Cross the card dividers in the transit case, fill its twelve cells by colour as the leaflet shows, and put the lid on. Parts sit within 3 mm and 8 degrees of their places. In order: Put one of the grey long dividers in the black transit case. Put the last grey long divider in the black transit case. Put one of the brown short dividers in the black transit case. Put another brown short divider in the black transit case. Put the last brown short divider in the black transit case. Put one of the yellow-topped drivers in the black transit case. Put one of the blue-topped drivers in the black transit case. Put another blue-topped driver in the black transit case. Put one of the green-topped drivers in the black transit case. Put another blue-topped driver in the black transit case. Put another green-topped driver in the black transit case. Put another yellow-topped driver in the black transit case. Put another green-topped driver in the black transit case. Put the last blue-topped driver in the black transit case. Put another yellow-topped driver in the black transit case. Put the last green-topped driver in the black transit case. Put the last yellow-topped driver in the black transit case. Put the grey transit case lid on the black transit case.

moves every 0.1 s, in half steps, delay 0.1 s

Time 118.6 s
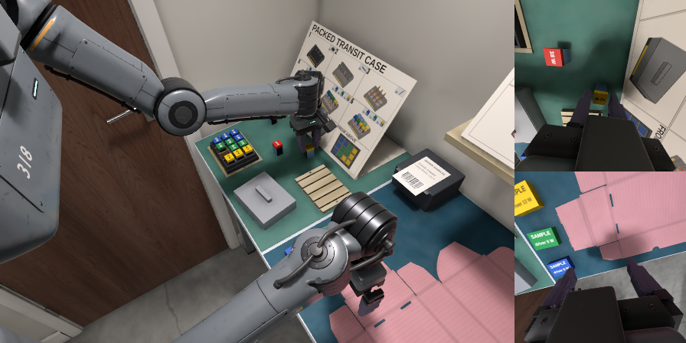C549 R525657309500600500538500408094e450613260 L517678423500600500593500537034e449596378

hold
hold
hold
hold
L500492500
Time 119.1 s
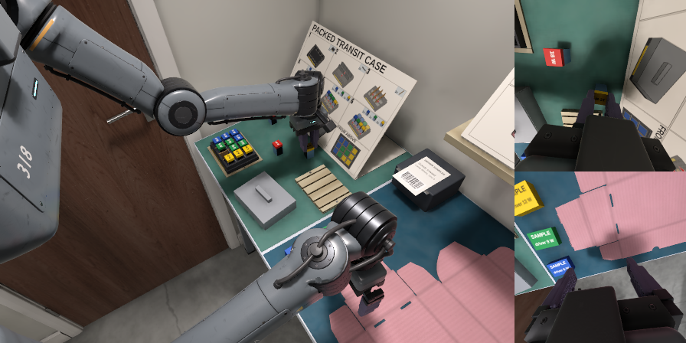C549 R525657309500600500538500408094e450613260 L517678423500600500593500537023e449596378

L500478500
L499458501500502500500
L494436503
L480438503500512500500
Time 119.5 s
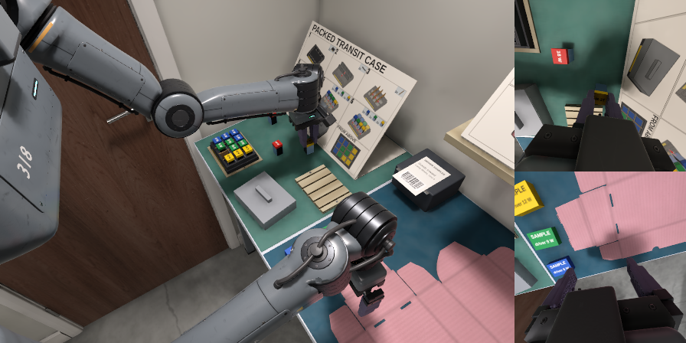C549 R525657309500600500538500408094e450613260 L517671423500600500593500536023e448597378

L455462502500530500500
L426486502499546501500
L405496500499558501500
L398500502499564501500
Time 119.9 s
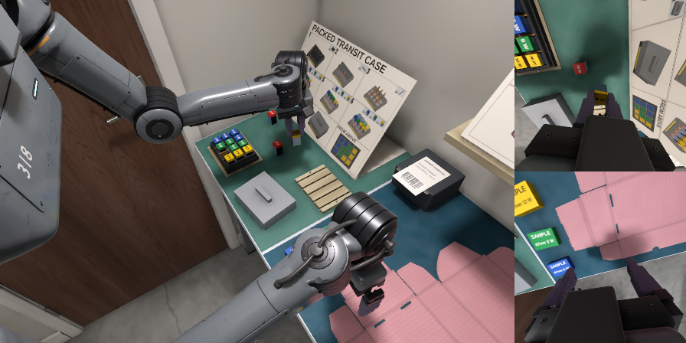C549 R525657309500600500538500408094e450613260 L505663423501600500599499510023e435604383

L395502502499566501500
L397502503500568500500
L397500503500566500500
L397500503500566503500
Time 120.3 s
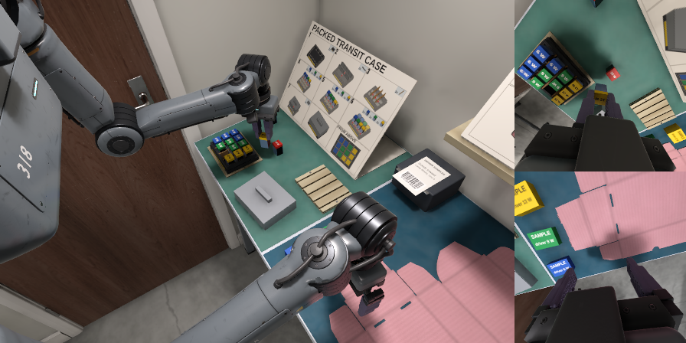C549 R525657309500600500538500408094e450613260 L482663424501600500592499460023e410611383

L398502504501566501500
L401502504500562500500
L409502502500556500500
L434506501500544500500
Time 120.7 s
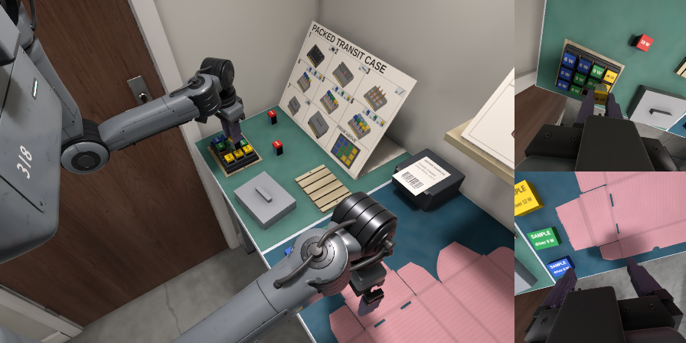C549 R525657309500600500538500408094e450613260 L460663424500600500562500422023e391612374

L463518502500526503500
L487526501501510501500
L496524501500502500500
L499516499
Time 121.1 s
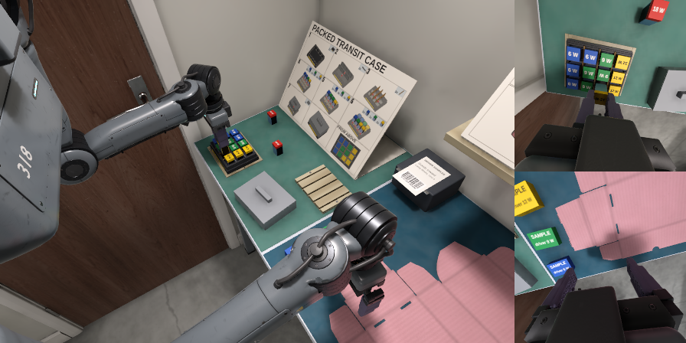C549 R525657309500600500538500408094e450613260 L453667425500600500548500412023e387612366

hold
hold
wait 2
L501506499
L503514500
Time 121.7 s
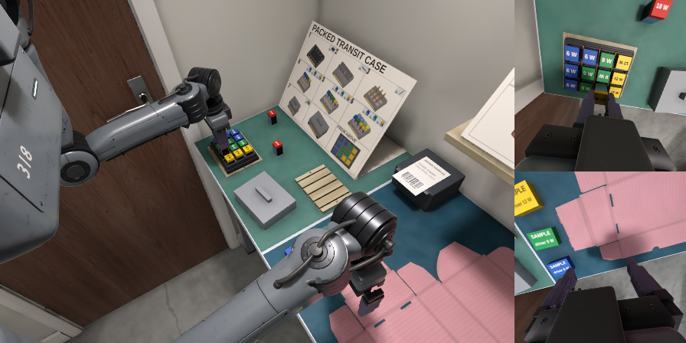C549 R525657309500600500538500408094e450613260 L453669425500600500548500412023e388612365

L501522501
L500526500
L500522497
L500516500500500500511
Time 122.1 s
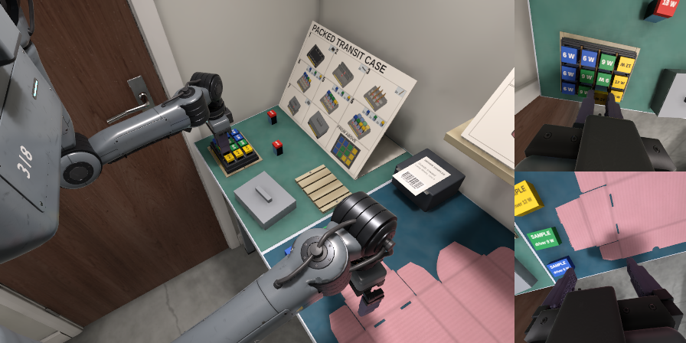C549 R525657309500600500538500408094e450613260 L453673425500600499548500412023e390612363

L499508501
hold
hold
L501498499500502500494
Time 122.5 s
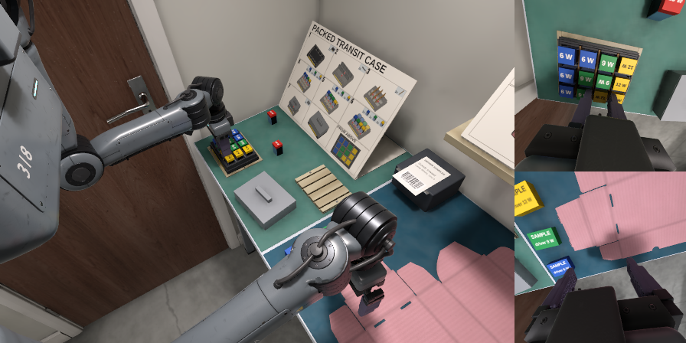C549 R525657309500600500538500408094e450613260 L453675425500600499548500412034e391612362

L506488492500508500500
L513480482500516500500
L526486461500536500500
L540494441500556500500
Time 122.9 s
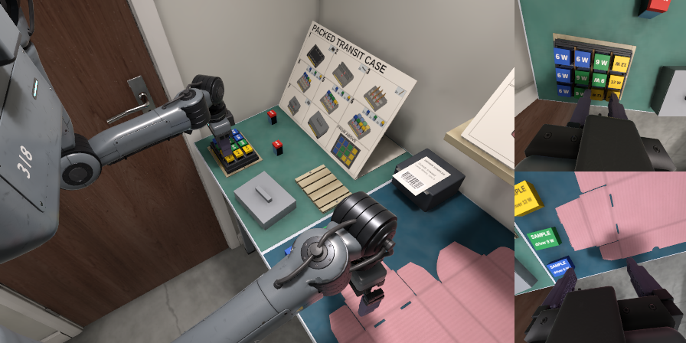C549 R525657309500600500538500408094e450613260 L454673423500600500543500410030e389612363

L548498431500566500500
L550500428500568500500
L550500428500568500500
L552500427499570499500
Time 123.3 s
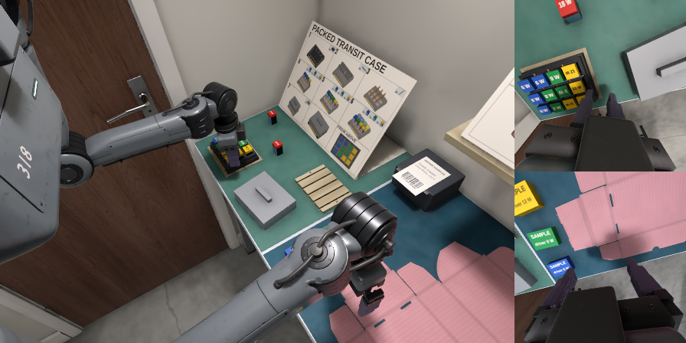C549 R525657309500600500538500408094e450613260 L464672408499600500496500400028e386612365

L552500427499570499500
L552500427499568499500
L550500428499566499500
L546500435499562499500
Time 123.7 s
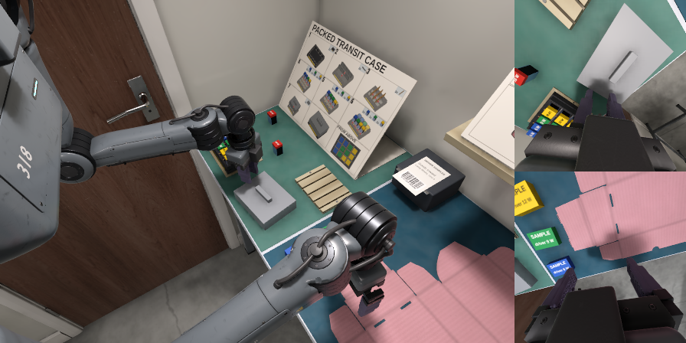C549 R525657309500600500538500408094e450613260 L475672392500600500446500416028e389612367

L532500455500544500500
L517500475500524500500
L507500490
L503500497499502499500
